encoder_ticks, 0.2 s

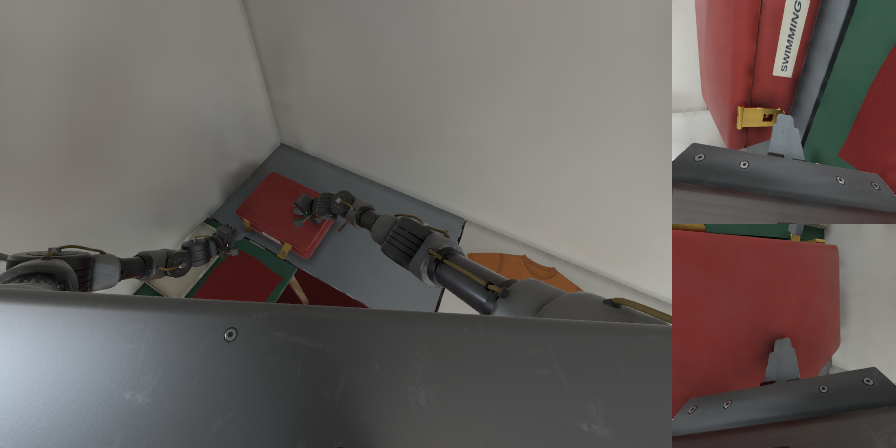R joints 42 -13 -60 34 -26 -14 -66, 572 180 121, 33 64 -70, 31 62 72, 0. L joints 31 52 -94 72 18 0 -22, 495 390 59, 68 -35 -65, -58 30 -76, 0. Torso joints 944. Base. Head 3 61. Camera 111 2 862, 49 3 -87, 5 -100 0
2521,1900,1367,2434,1758,1886,1297,0,2399,2640,977,2869,2256,2053,1795,0,944,0,0,2048,2083,2743

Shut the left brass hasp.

2532,1876,1365,2373,1760,1912,1288,0,2395,2622,982,2838,2265,2071,1798,0,943,0,0,2048,2083,2743
